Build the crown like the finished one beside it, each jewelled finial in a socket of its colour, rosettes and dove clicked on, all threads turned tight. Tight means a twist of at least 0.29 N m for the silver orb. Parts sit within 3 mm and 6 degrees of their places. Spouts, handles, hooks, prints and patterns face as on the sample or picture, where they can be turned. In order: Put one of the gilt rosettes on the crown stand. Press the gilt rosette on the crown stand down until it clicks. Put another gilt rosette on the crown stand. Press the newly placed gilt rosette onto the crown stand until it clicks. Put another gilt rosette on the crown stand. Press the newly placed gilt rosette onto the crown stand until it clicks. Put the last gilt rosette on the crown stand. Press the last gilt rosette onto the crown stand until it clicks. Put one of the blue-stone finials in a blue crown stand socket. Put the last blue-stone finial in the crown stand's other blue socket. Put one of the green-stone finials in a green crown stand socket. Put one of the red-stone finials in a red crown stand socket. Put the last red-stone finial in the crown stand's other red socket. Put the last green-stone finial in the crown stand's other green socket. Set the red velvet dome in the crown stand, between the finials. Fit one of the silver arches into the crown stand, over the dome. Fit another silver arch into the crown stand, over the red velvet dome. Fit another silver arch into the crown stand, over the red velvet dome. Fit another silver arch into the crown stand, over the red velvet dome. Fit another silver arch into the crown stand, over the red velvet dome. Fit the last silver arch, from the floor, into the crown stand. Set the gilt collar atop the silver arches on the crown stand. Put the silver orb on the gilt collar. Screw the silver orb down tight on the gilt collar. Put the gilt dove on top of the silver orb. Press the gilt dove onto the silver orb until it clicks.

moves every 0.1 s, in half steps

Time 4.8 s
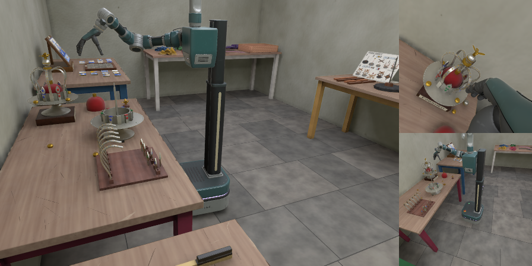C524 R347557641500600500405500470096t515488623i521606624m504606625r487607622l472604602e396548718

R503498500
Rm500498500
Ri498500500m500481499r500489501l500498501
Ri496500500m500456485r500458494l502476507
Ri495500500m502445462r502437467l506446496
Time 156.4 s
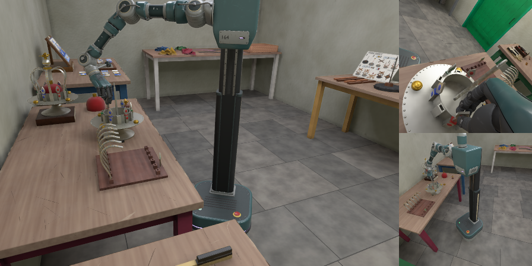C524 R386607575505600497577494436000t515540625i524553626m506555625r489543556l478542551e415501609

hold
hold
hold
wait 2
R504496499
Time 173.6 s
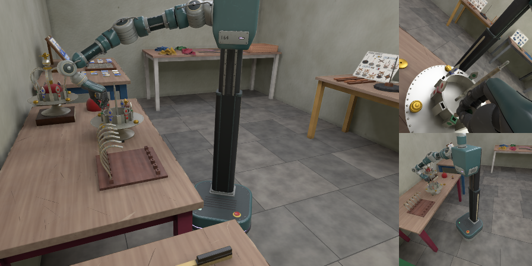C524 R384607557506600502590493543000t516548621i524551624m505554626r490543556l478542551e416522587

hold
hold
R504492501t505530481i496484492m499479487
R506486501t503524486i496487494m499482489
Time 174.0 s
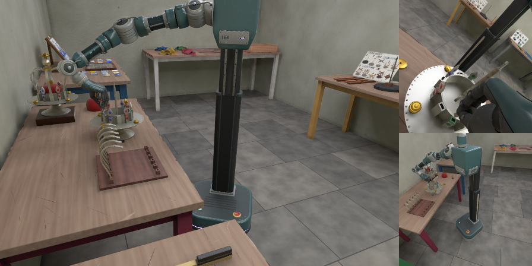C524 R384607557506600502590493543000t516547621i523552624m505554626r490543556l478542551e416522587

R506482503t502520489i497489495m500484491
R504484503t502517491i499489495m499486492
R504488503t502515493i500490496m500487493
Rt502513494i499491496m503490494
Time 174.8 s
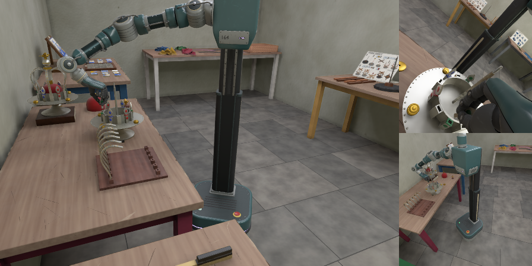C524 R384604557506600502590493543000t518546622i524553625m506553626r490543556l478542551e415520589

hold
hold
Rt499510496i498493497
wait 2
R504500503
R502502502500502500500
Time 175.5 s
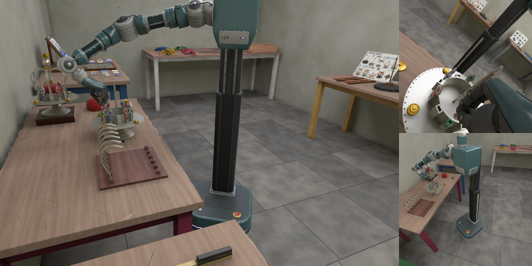C524 R384604557506600502590493542000t518546622i524553625m506553626r490543556l478542551e415520589

R500502502500506500500
R498502502500506502500
R500502502500506502500
R502502502
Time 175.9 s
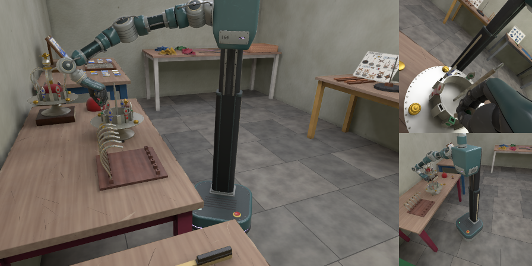C524 R383605557506600502592494538000t518546622i524553625m506553626r490543556l478542551e415521588

R504502503
R504502503
R504504503
R504504503
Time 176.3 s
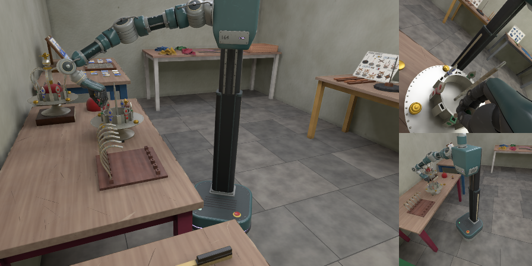C524 R383606557506600502592494538000t518546622i524553625m506553626r490543556l478542551e416522587

R504504503
R504508501
R504510501
R504510503
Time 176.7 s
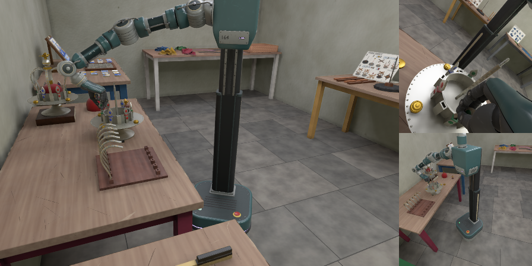C524 R383609557506600502592494538000t518546622i524553625m506553626r490543556l478542551e416523586

R504508503
R504498503
hold
R504498503
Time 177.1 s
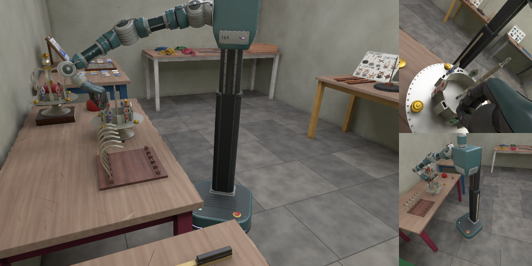C524 R383609557506600502592494538000t518546622i524553625m506553626r490543556l478542551e416524586

hold
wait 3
R506498501
R508496501
R508500501
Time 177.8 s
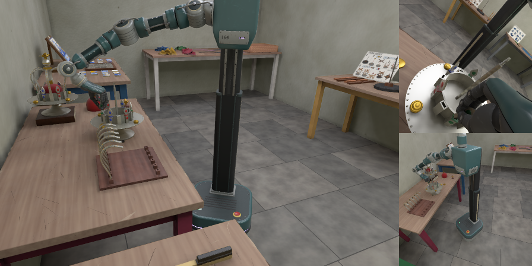C524 R383609557506600502592494538000t518546622i524553625m506553626r490543556l478542551e416523586

R506502503
R504502503
hold
hold
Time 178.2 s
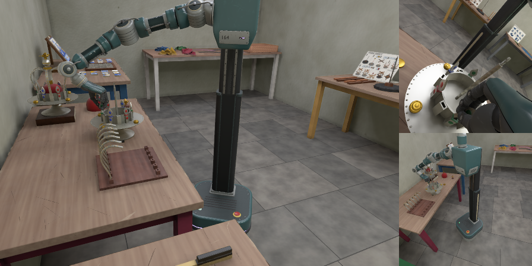C524 R384609557506600502592494538000t518546622i524553625m506553626r490543556l478542551e416524586

R504504503t501520490i496488495m499486492r500500501l500500501
R504508503t503532479i495481490m498479486
R504512503t504533478i495480490m499478486
R504514503r500500499
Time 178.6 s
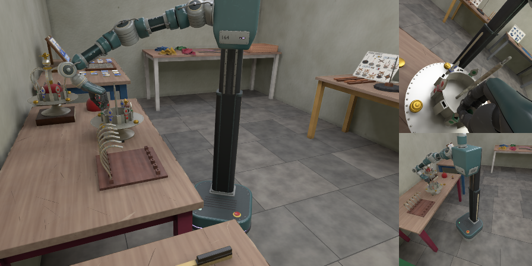C524 R384610557506600502592494538000t517549621i523554625m505553626r490543557l478542552e416524585

R503518504i496479489l501500499
R503522504t504530480
R503522504
R502500502500500500500
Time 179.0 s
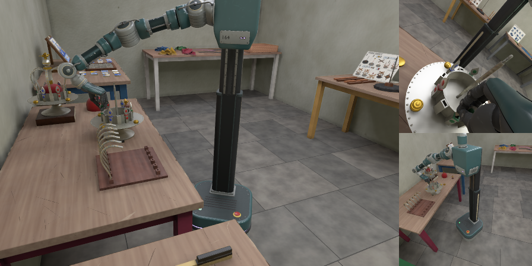C524 R383610557506600502592494538000t518551620i524555625m505552625r490543556l478542551e417526583

R504498503
hold
hold
hold
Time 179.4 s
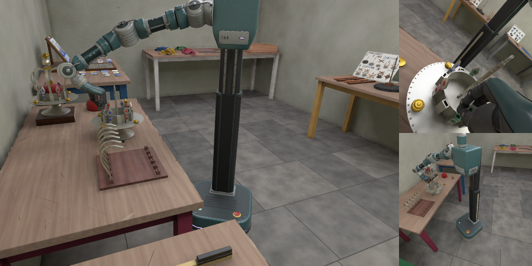C524 R383610557506600502592494538000t517553619i524555625m505540619r490543556l478542551e417525585

Ri495477489m499493495
R506496503
R508498503
R506502503500498500500
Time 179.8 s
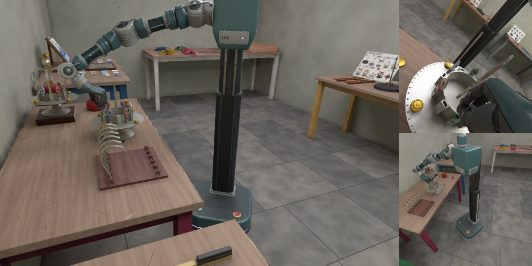C524 R384611557506600502592494538000t519553619i524556626m505540619r490543556l478542551e416525585

R504504503
hold
hold
R506498503
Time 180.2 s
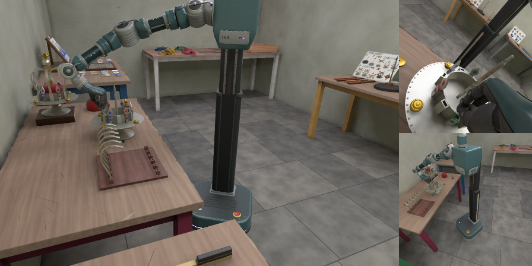C524 R384611557506600502592493539000t519553619i524556626m505540619r490543556l478542551e417525584

R508494503
R504490503
R502486502
R502488500
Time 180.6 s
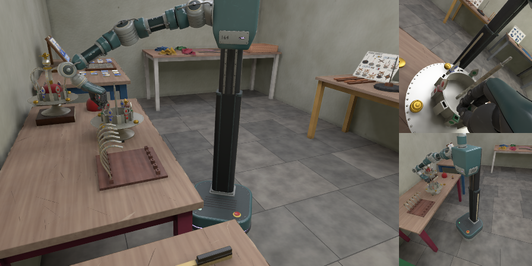C524 R383609557506600502592494539000t520552619i525557626m505540619r490543556l478542551e416524586

R502490500
R502492500
hold
hold
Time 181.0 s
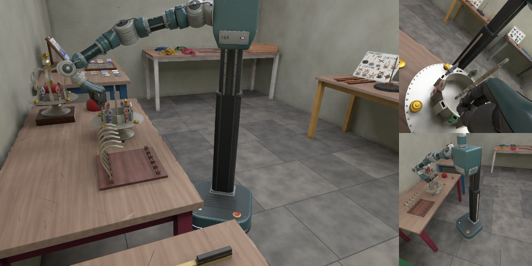C524 R383608557506600502592493539000t520552619i525557626m505540619r490543556l478542551e416523586

hold
R505498505500510502500
R505496505502522502500
R505496507502528502500
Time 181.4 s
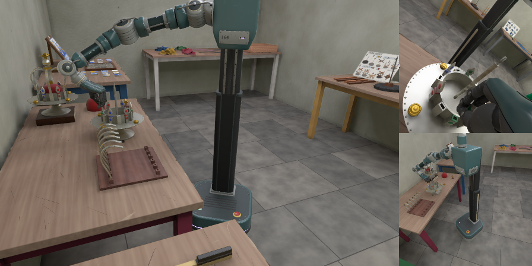C524 R383608557506600502596494529000t520552619i525557626m505540619r490543556l478542551e416523587

R505498507502532502500
R505498505502538502500
R503498504502542502500
R503498506501544504500
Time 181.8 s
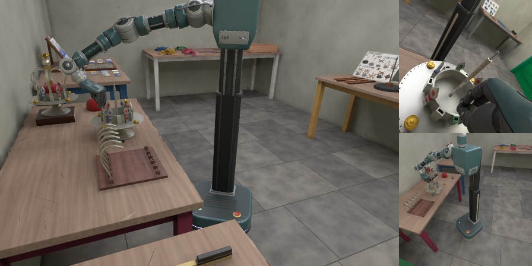C524 R383608558505600503600495499000t520553619i525557626m505540619r490543556l478542551e415521591

R505498507501546504500
R505496507502548502500
R505496505502550502500
R505498505501552504500
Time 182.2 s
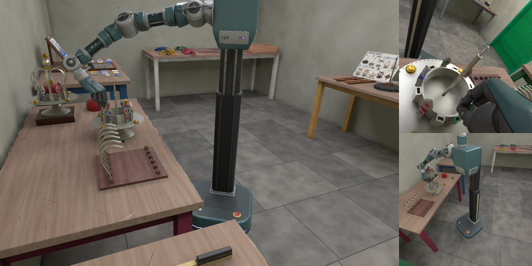C524 R383608559504600503593498463000t520553619i525557626m505540619r490543556l478542551e415516598

R505498505501552504500
R505498505503550504500
R506498503504550503500
R508498503502548502500
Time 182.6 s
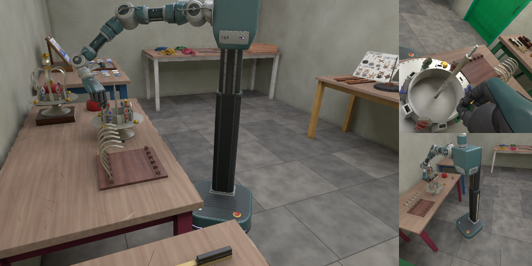C524 R384608560503600505572501430000t520553619i525557626m505540619r490543556l478542551e414507604

R506498503501546504500
R506498503501546504500
R506498501502544502500
R506500501502538502500
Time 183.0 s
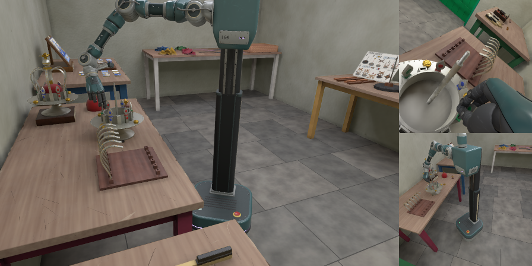C524 R384608560503600506545504411000t520553619i525557626m505540619r490543556l478542551e415498607

R504500501501534504500
R504498501501532504500
R506498501502526502500
R504498501500514500500
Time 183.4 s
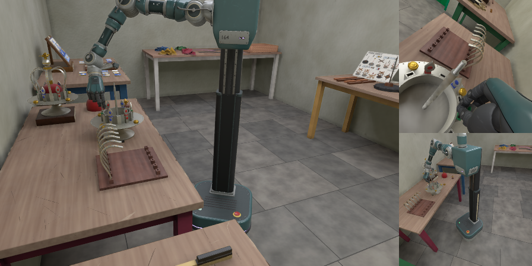C524 R385608560503600507524506403000t520553619i525557626m505540619r490543556l478542551e415493608

hold
hold
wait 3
R502498498
hold
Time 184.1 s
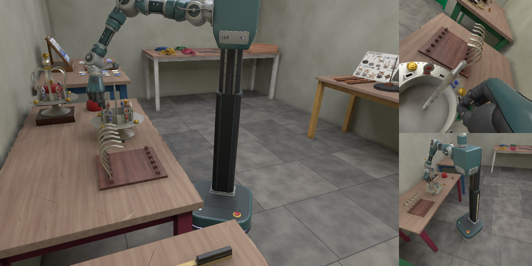C524 R385608560503600506524505403000t520553619i525557626m505540619r490543556l478542551e415493608

R502498498
hold
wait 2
R502500502
R501504506500502502500
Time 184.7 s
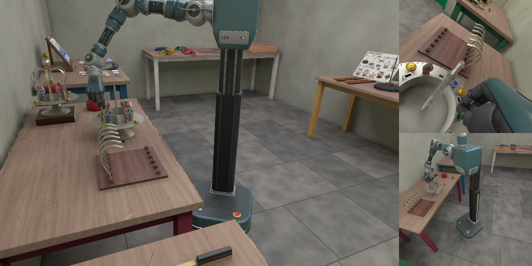C524 R385608560503600506524505403000t520553619i525557626m505540619r490543556l478542551e415493608

R499506506502504502500
hold
R502502502500500500500
hold
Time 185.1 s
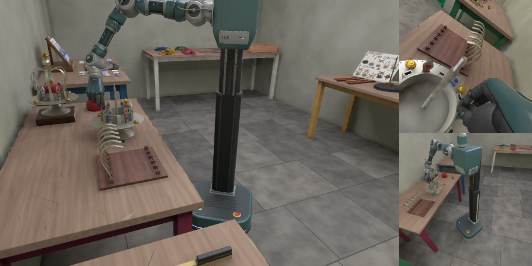C524 R384609561502600507522506403000t520553619i525557626m505540619r490543556l478542551e415494608

R502502500
R502504500
R504504501
R502504500
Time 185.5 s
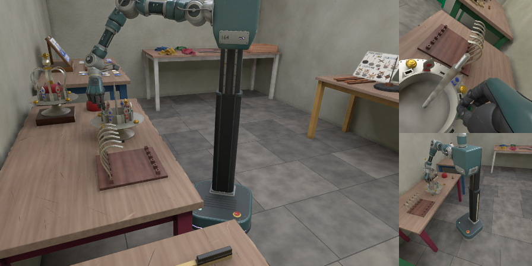C524 R384610561502600507523506403000t520553619i525557626m505540619r490543556l478542551e415495608

R502498500
hold
hold
hold
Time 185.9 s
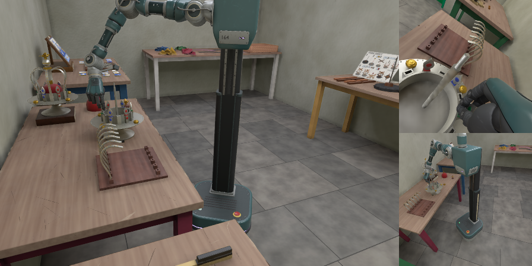C524 R384610560502600507523506403000t520553619i525557626m505540619r490543556l478542551e415495608

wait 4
R504500503
hold
R504500503
R502502502
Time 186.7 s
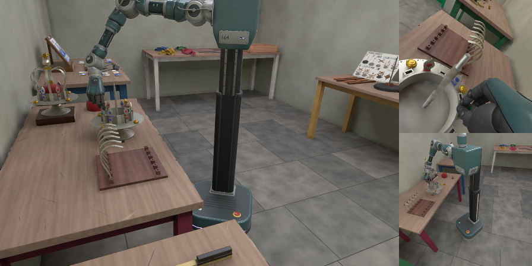C524 R384610561502600507523506403000t520553619i525557626m505540619r490543556l478542551e415494608

hold
R504504503
R504506503
R502498500
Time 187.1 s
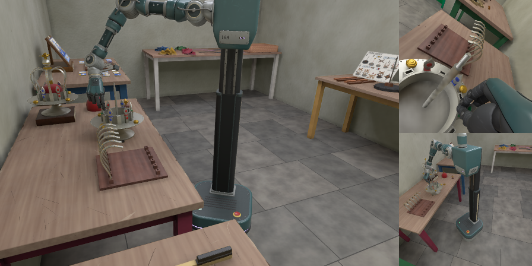C524 R384610561502600507523506403000t520553619i525557626m505540619r490543556l478542551e415495608

hold
hold
hold
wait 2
R504500503
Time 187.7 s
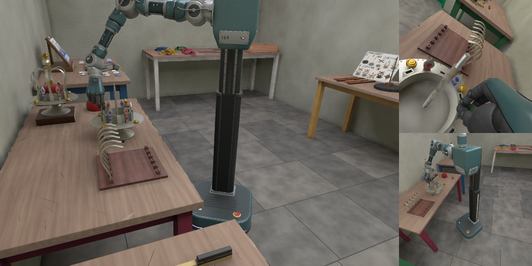C524 R384610561502600507523506403000t520553619i525557626m505540619r490543556l478542551e415495608

R504498503
R506496503
hold
R504498501
R504500501
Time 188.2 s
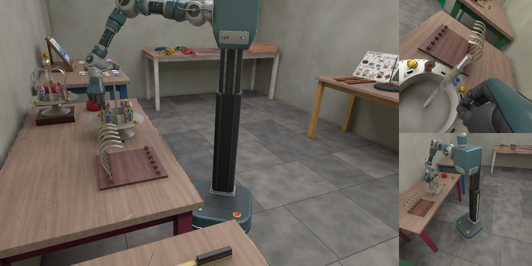C524 R384610561502600507523506403000t520553619i525557626m505540619r490543556l478542551e415494608

R504502501
R504504501
R502506500
R502498500
